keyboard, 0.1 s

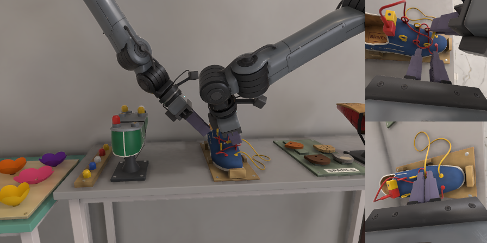R 147 215 657, 36 78 52, 4 54 -84, 6. L 59 193 680, 69 72 -2, -3 0 -100, 20. Base. Camera 311, 0 24 97, 100 2 0

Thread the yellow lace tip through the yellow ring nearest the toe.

R> d1 f2 w1 x6
